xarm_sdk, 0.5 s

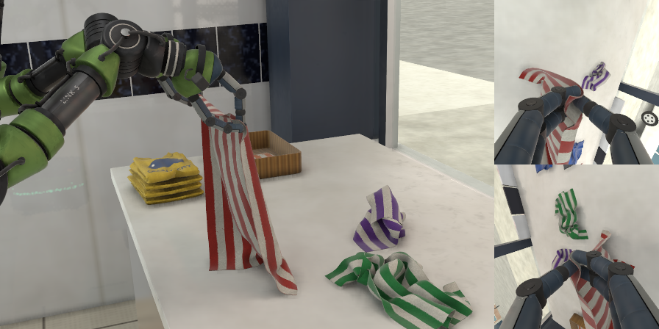R 425 -132 377, 56 -8 -82, -82 7 -57, 0, tips 0 -5 146, 12 3 146, -12 6 147. L 421 134 376, 56 9 -82, 82 9 57, 0, tips 0 3 145, 12 -4 146, -12 -4 148. Base. Camera 97 -1167 644, 30 90 -30, 94 -33 -5
right.set_servo_cartesian([424.6, -132.2, 377.0, -145.3, -1.4, -95.9])
right.set_gripper_position(0)
right.move_thumb(0.0, -4.7, 145.6)
right.move_index(11.5, 3.0, 146.4)
right.move_middle(-11.5, 5.5, 147.3)
left.set_servo_cartesian([421.0, 133.7, 376.4, 145.3, -1.2, 97.4])
left.set_gripper_position(0)
left.move_thumb(0.0, 3.4, 145.4)
left.move_index(11.5, -3.5, 145.8)
left.move_middle(-11.5, -3.9, 147.5)
base.move(0.0, 0.0, 0.0)

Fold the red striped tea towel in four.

right.set_servo_cartesian([424.1, -131.9, 386.9, -145.3, -1.5, -95.9])
right.move_thumb(0.0, 20.2, 130.5)
right.move_index(11.5, -16.0, 136.3)
right.move_middle(-11.5, -15.2, 136.1)
left.set_servo_cartesian([420.8, 134.1, 386.1, 145.3, -1.3, 97.4])
left.move_thumb(0.0, -21.9, 129.6)
left.move_index(11.5, 13.8, 136.6)
left.move_middle(-11.5, 18.0, 135.8)
base.move(0.0, 0.2, 0.0)
